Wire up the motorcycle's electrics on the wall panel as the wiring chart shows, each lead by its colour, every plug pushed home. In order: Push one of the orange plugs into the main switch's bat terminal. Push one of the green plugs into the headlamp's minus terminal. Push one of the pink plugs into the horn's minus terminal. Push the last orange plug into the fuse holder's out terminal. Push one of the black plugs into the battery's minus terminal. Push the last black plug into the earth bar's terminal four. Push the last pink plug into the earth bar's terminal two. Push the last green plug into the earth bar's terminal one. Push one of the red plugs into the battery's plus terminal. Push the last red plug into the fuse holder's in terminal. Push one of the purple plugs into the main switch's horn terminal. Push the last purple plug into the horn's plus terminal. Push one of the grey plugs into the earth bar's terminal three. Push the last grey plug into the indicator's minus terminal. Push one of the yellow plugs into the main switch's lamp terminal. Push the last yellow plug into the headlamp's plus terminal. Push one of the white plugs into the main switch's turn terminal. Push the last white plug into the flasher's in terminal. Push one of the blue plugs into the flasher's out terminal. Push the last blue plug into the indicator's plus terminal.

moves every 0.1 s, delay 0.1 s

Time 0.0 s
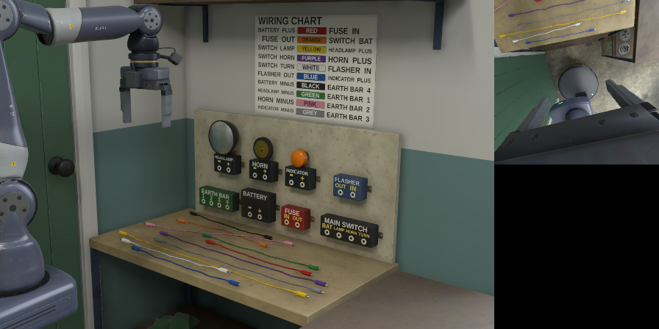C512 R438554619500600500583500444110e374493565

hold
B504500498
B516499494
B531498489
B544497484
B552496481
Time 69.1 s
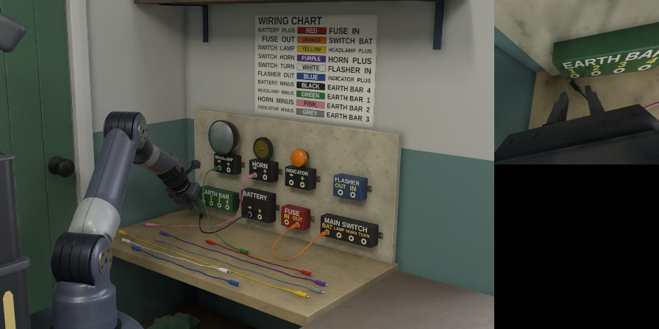C512 R456650768534575557586500449035e419564661

R507514511
R505509507
R503504503
hold
R500499499
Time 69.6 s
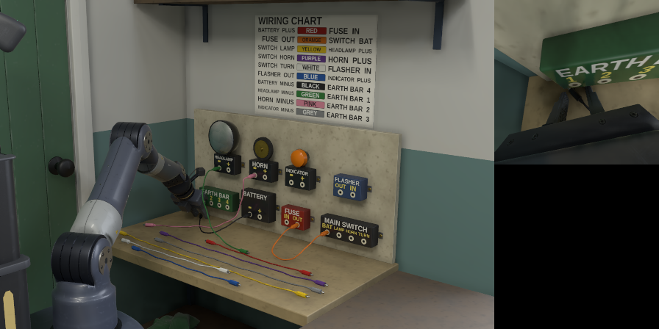C512 R459656773534575557585500448035e421572667

R500499499500500500465
hold
hold
hold
hold
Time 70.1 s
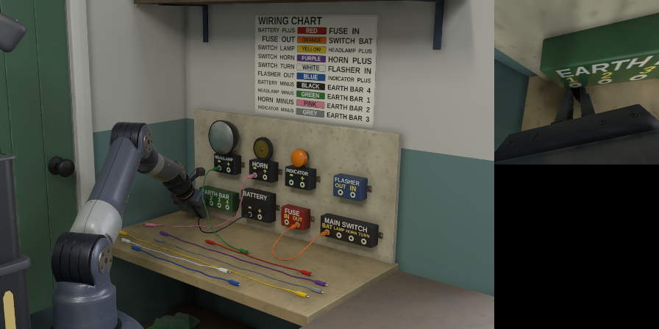C512 R459656773534575557585500448012e421572668

hold
hold
hold
R495490491
R490480482
R486472473501502500500
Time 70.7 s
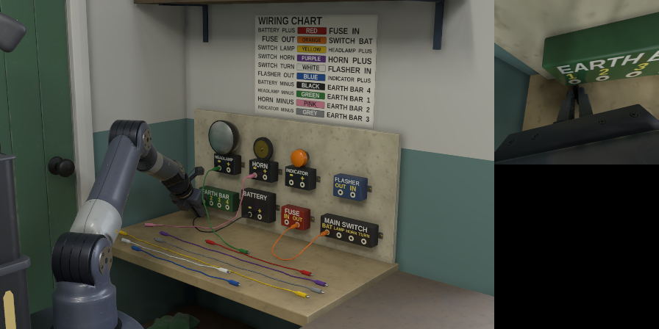C512 R457653771534575557585500448010e421571666

R484470466500504500500
R485468461500505500500
R489472458499505500500
R502483457499505500500
R517495461500505500500
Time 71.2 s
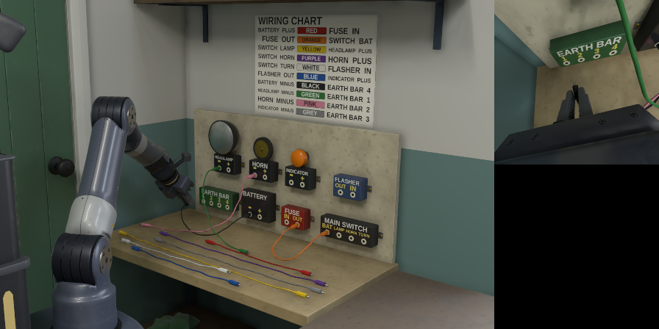C512 R450639751539574554581500442010e414553650

R530504475500505500500
R537509493500505500500
R535509506500504500500
R530505510500503500500
R523502505
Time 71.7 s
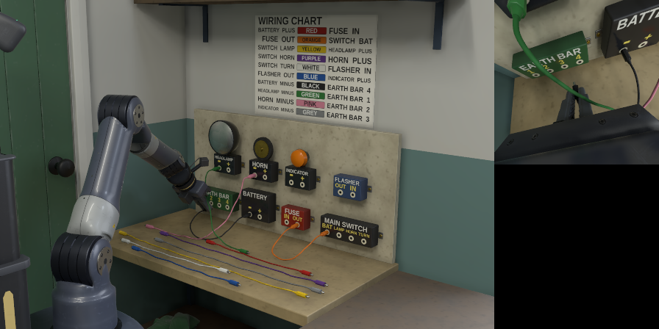C512 R467642745543575551576500435010e419552646

R519502499
R511500497
hold
R501499498
hold
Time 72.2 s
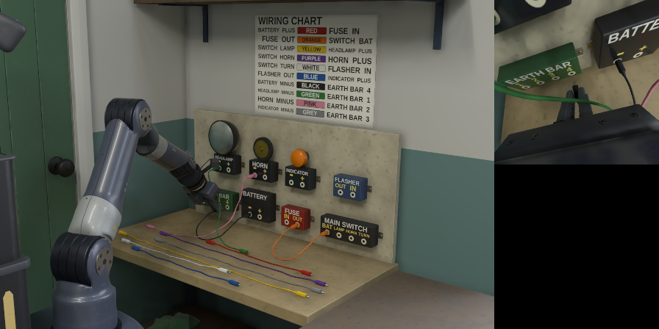C512 R474643746543575551576500435010e423554648

hold
hold
hold
hold
hold
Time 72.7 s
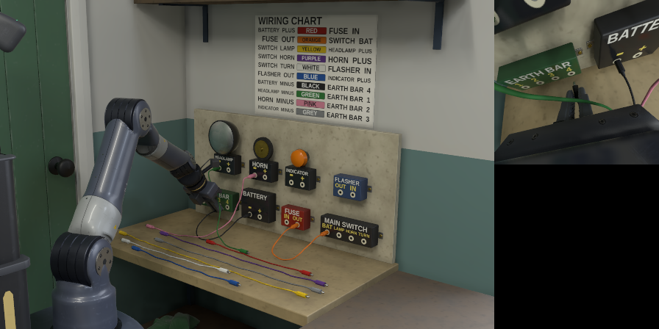C512 R474643745543575550576500435010e423554648

hold
hold
R503500503
R506500507
R507499508500500499500
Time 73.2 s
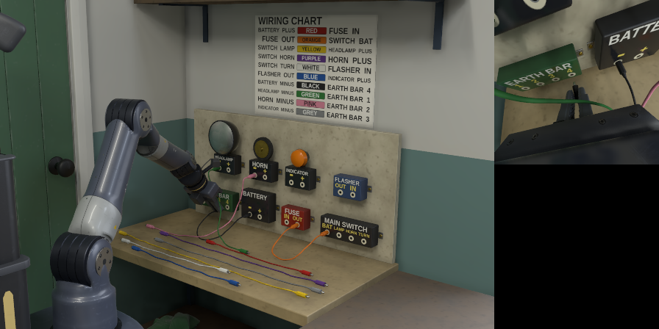C512 R475643747543575550576500435010e424556650

R506498507
R506499507
R507499507
R508499508
R510499510
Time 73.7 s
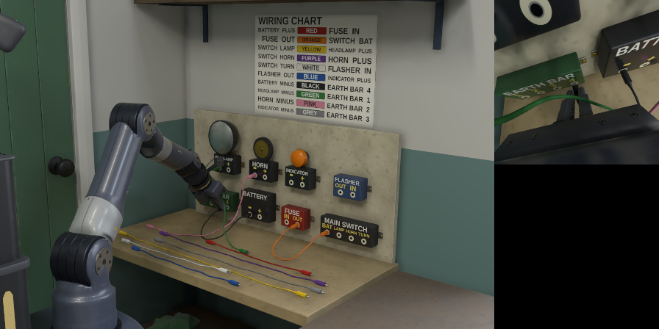C512 R477643750544575550576499435010e425558652

R510498510
hold
hold
hold
R503499502
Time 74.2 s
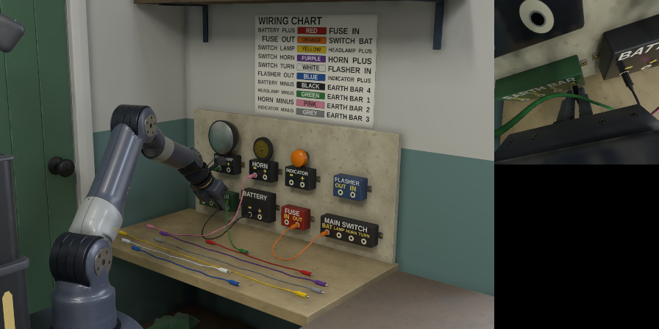C512 R478643751543576549576499435010e426559653

R499499499
R498499498
hold
R499499498
hold
R499499498500500501512
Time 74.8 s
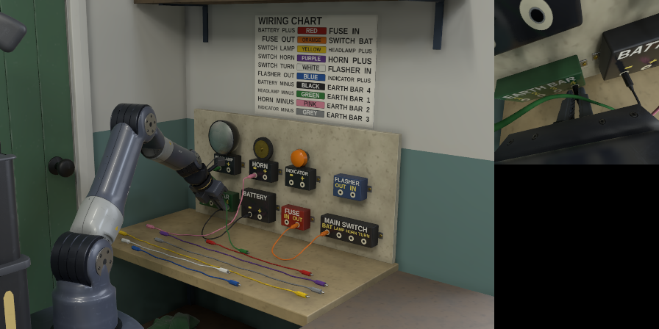C512 R478643751544574550576500435010e426558653

hold
hold
hold
hold
hold
R492497489
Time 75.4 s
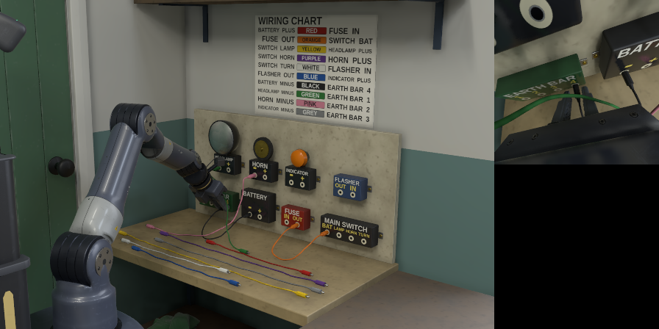C512 R478643751544575550576500435022e426558652

R483494479500499500500
R478493475500496499500
R478494474500492500500
R479495476500487500500
R480496477500483500500
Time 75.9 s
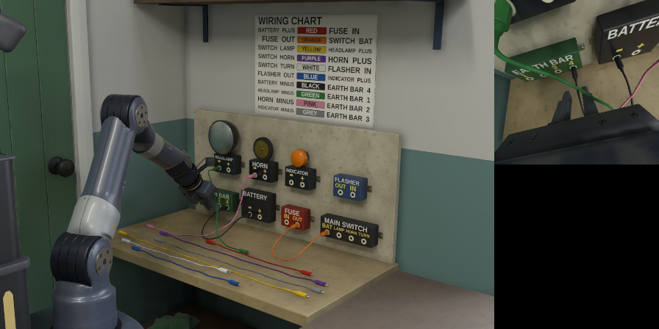C512 R469641741541574553580500440022e421551644

R480497478499482500500
R480497478499482500500
R480497478499482501500
R480497478499482500500
R480497478499481500500
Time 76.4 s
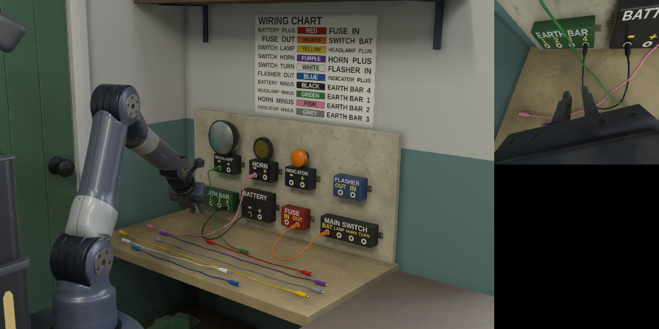C512 R458639729521575563595500469022e419544631

R478496478500481500500
R477496481500481500500
R475497485500482500500
R473498492500481500500
R473498501499481500500
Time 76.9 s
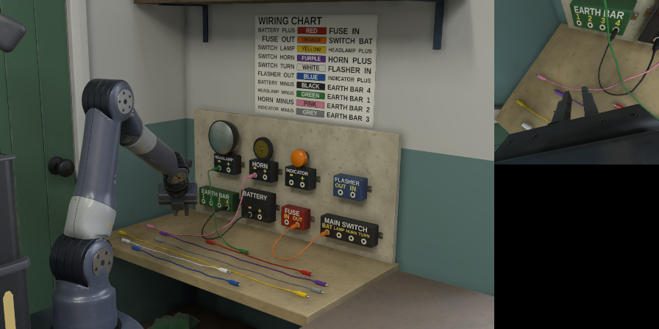C512 R445638719498575566600499503022e417540622

R476500512499482501500
R480501519499482501500
R483501523500482500500
R486501525500482500500
R487503525500481500500
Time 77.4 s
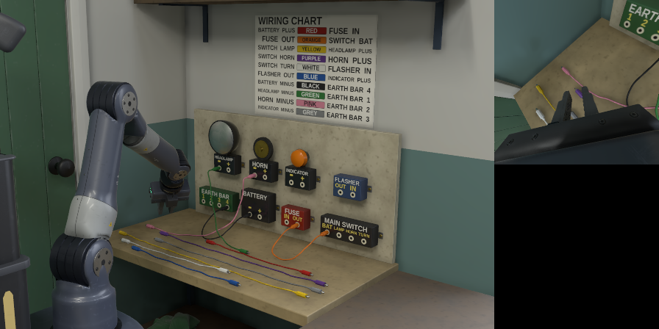C512 R433638726476576560593500537022e419543629

R487505524500482500500
R486509522500482500500
R487513518500483500500
R490516512500484501500
R493516506500486500500
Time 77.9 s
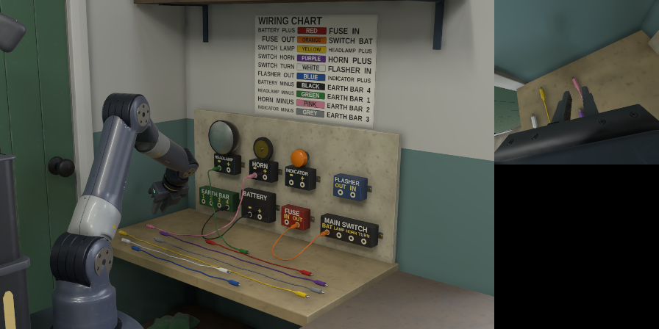C512 R426642738457577548575500567022e424552644

R497510502500493500500
R498503500
hold
hold
hold
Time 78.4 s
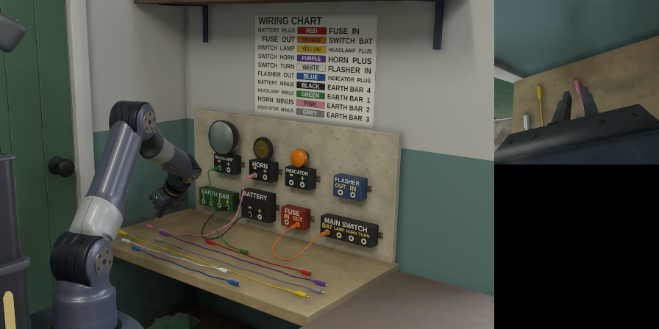C512 R423647741451576542566501576022e426556650

R496509503500499500500
R492518506
R491519508500499500500
R492515507
R494509504
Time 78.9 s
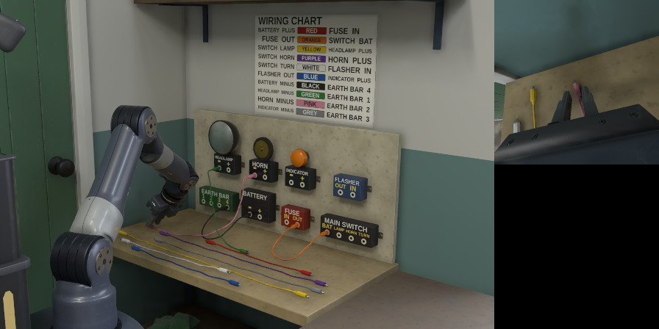C512 R420655744450577541564501577022e426561655

R497505501
R499501500
hold
hold
R500499499501500500478
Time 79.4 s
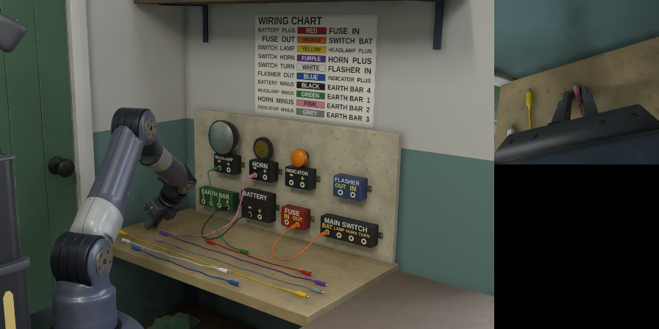C512 R419656745450577541564501577022e425561656

hold
hold
hold
hold
hold
hold
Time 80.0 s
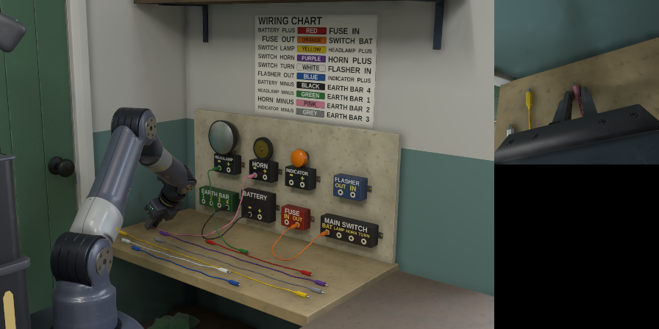C512 R419656745450576542564500577015e425561656

hold
hold
hold
R503488494500501500500
R506479489500503500500
R505479482500508500500
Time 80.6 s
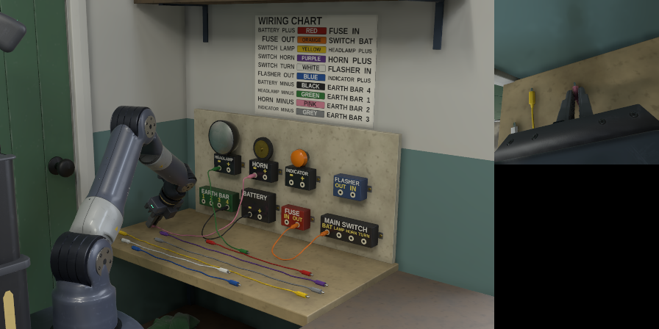C512 R420653743451576542565500576011e425560655

R503486476500514500500
R502489474500518500500
R502490473500518500500
R502490473499518500500
R505489474499518500500
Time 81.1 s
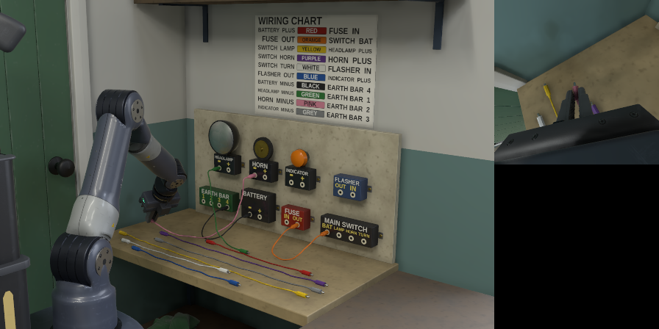C512 R421646730465576554584500554011e420548640

R511489481500518500500
R518491490500518500500
R522494503500518500500
R523497514500518500500
R522499519500518500500
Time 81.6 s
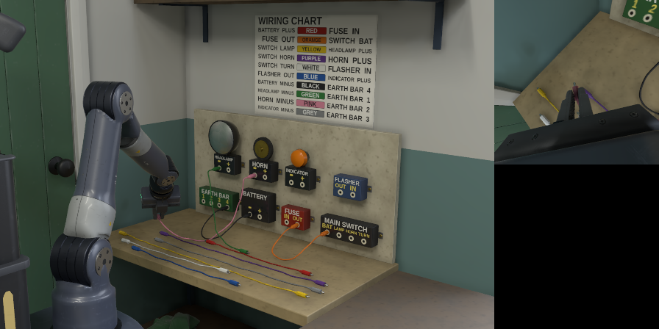C512 R430642726485576563598501522011e416542629

R520500520500518499500
R520500521500518499500
R520500521500519500500
R520500520501519500500
R521500520501519500500
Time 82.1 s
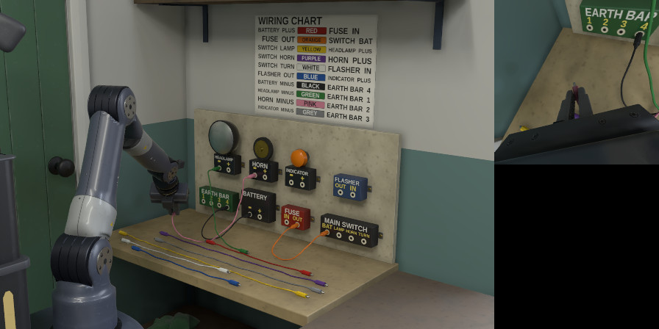C512 R441642738508577563599500487011e416545636

R520499520500518500500
R520500520500519500500
R520500520500519500500
R520500519500519500500
R520499519501519500500
